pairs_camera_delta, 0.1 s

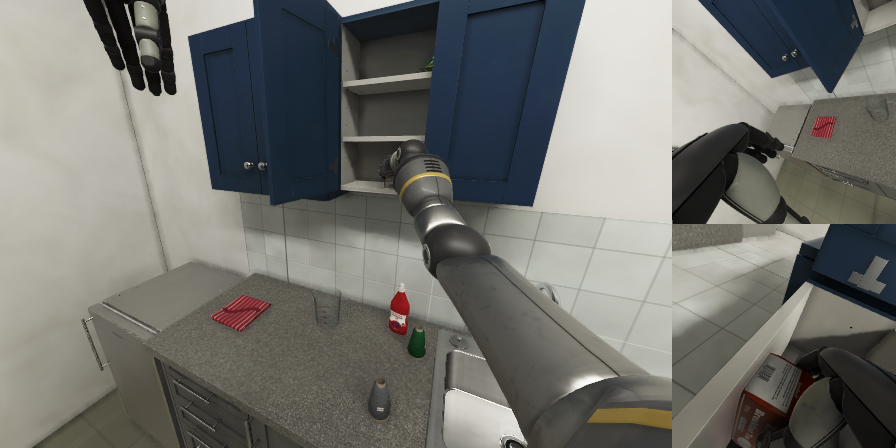R 198 -155 795, 53 10 84, -83 -15 54, 52, tips 12 8 104, 18 73 106, 3 73 106, -11 71 102, -23 69 91. L -167 -142 228, 0 95 31, 48 27 -83, 81, tips 13 10 103, 18 -89 104, 3 -89 105, -11 -90 102, -24 -88 86. Camera 1554, 0 -95 -31

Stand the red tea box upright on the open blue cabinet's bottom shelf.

R: position x=+0 y=+1 z=+1 rotation rx=-0.1 ry=+0.0 rz=-0.1 grip=+1 thumb thumb_x=+1 thumb_y=+0 thumb_z=+0 index index_x=+0 index_y=+1 index_z=+0 middle middle_x=+0 middle_y=+1 middle_z=+0 ring ring_x=+0 ring_y=+1 ring_z=+0 little little_x=+0 little_y=+2 little_z=+0 | L: position x=+0 y=+0 z=+0
